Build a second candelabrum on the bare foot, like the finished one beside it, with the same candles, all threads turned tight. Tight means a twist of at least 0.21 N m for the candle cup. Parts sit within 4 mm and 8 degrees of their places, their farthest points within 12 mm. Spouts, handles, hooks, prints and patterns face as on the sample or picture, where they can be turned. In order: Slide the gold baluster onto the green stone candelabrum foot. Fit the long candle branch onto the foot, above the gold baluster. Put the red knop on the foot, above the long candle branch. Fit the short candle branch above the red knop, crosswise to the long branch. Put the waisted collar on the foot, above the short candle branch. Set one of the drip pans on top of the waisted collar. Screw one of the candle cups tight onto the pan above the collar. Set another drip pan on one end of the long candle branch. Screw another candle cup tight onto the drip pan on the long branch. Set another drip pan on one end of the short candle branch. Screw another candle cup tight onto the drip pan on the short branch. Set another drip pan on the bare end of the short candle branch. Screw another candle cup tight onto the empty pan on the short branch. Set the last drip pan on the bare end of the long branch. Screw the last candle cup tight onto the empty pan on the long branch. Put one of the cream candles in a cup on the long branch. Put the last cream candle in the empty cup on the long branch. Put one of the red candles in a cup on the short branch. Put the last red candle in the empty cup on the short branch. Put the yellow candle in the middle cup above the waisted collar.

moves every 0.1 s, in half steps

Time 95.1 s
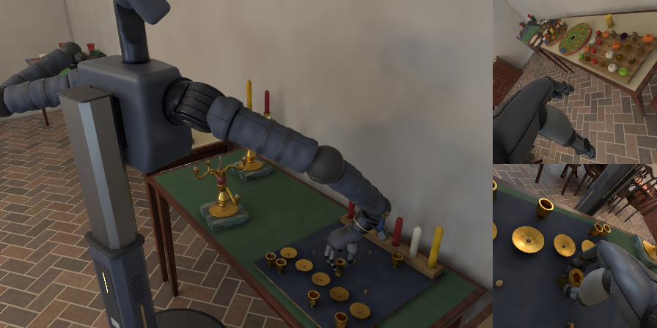C526 R567710491500600500400500493018t515528624i524561626m506560625r490541562l479540555e545609465 L340615641500600500519500402096t515512623i521394624m504394625r487393622l472396602e305592551

R492466509i498490497r500500497l500500498
R483456523498498501500
R468444543r500501497l500501498
R455434562500498503500
R444428574500498503500
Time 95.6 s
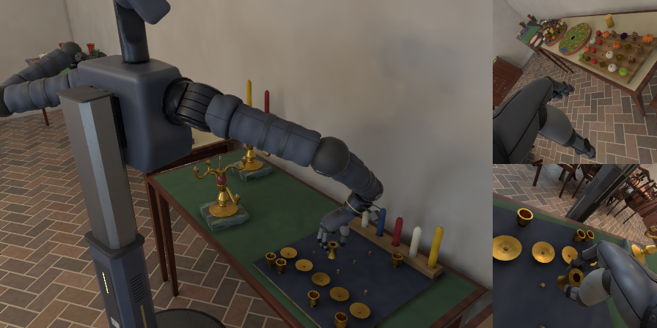C526 R561697500500600499400499491018t515528624i524561626m506560625r490541558l479540553e546601460 L340615641500600500519500402096t515512623i521394624m504394625r487393622l472396602e305592551

R438424579498498501500r499501498l500501499
R437424580497498503500e508476506
R437424580e511482519
R435426581500498503500e511484522
R432428581
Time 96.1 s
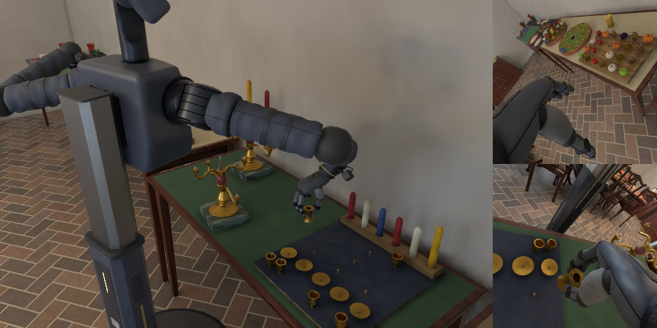C526 R544677521498600498401498489018t515528624i524561626m506560625r490542556l478541551e548595462 L340615641500600500519500402096t515512623i521394624m504394625r487393622l472396602e305592551

R430428578498498501500
R427430575500496500500
R424432575
R420432573
R418432570502498499500e512488561
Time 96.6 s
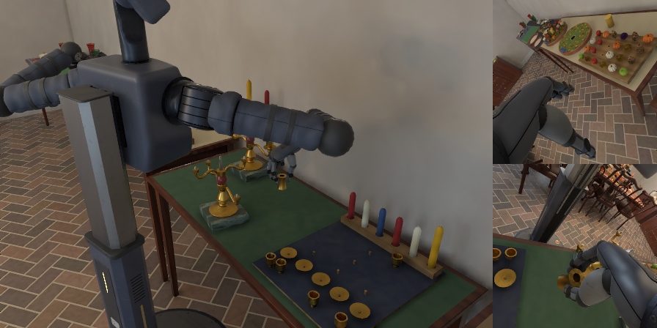C526 R523658541499600498401499487018t515528624i524561626m506560625r490542556l478541551e551594473 L340615641500600500519500402096t515512623i521394624m504394625r487393622l472396602e305592551

R415432567
R414434565
R413438564503500500500
R408446565
R404458566501498502500e492492596
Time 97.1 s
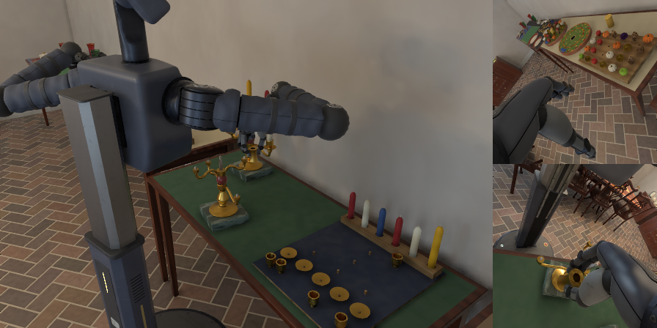C526 R499641559500600499401500486018t515528624i524561626m506560625r490542556l478541551e552592494 L340615641500600500519500402096t515512623i521394624m504394625r487393622l472396602e305592551

R401476566e483496604
R404494563e476502599
R418510552503498500500
R436518539
R461520522
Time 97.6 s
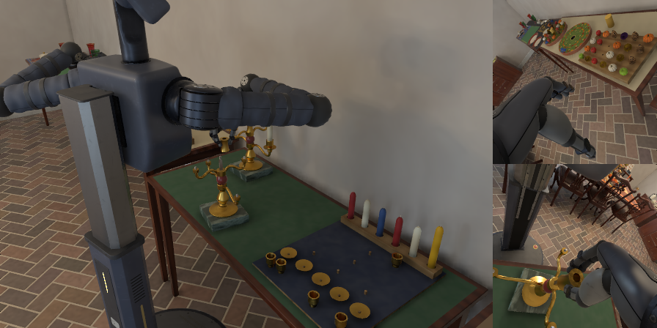C526 R475640574500600500401500484018t515528624i524561626m506560625r490542556l478541551e546593518 L340615642500600500519500402096t515512623i521394624m504394625r487393622l472396602e305592551

R483518511t503517496i498489497r500501499l500501499
R495512504
R499504498
hold
hold
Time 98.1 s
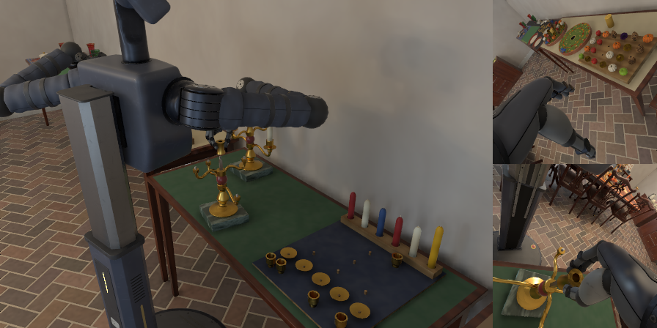C526 R473643575500600500401500484018t516527624i524561626m506560625r490543556l478542551e544595520 L340615641500600500519500402096t515512623i521394624m504394625r487393622l472396602e305592551

R497504500497500500500
R497510500494500500500
R497514500
R497514500497500500500
R497510500
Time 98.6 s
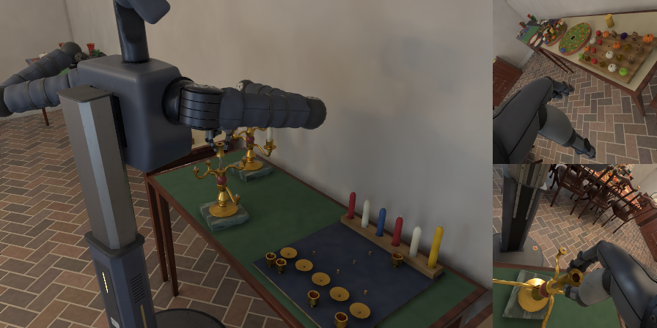C526 R472646575500600497401500484018t516527624i524561626m506560625r490543556l478542551e543596521 L340615641500600500519500402096t515512623i521394624m504394625r487393622l472396602e305592551

R500508500
R500510500
R500512500
R500518500
R502524499t501517495i498489496m500494498
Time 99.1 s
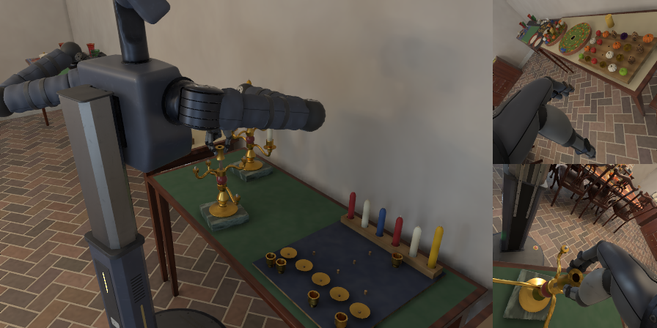C526 R472649575500600497401500484018t516527624i524561626m506560625r490543556l478542551e543598521 L340615641500600500519500402096t515512623i521394624m504394625r487393622l472396602e305592551

R502532499e497510500
R500538500e496512501
R500536500
R499530498
R500522500
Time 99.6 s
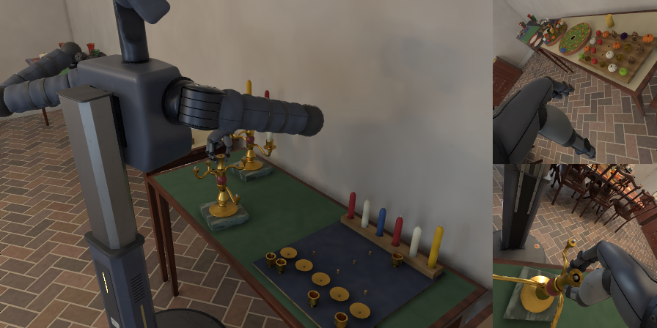C526 R472658575500600497401500484018t515527624i524561626m507560626r490543556l478542551e542602521 L340615641500600500519500402096t515512623i521394624m504394625r487393622l472396602e305592551

R500514500
R500506500
hold
hold
Rt501509498i499495498m500497498
R500498500t500501500i500499500m500499500
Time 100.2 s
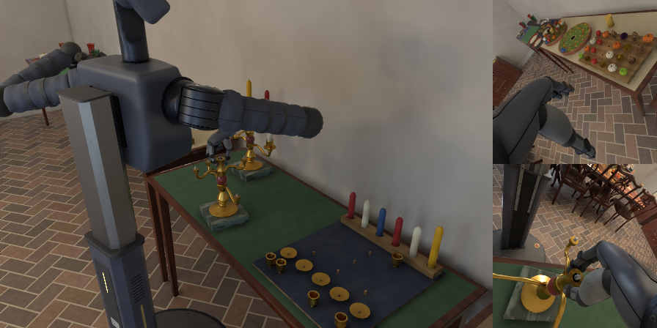C526 R472660575500600497401500484019t515527624i524561626m507561626r490543556l478542551e542603521 L340615641500600500519500402096t515512623i521394624m504394625r487393622l472396602e305592551

Rt500498500i500501500m500502500
Rt500497500i500503500m500503500
Rt500497500i500504500m500504500
Rt500494500i500510500m500509500r500499502l500499501
Rt500497500i499507500r500498506l501497503
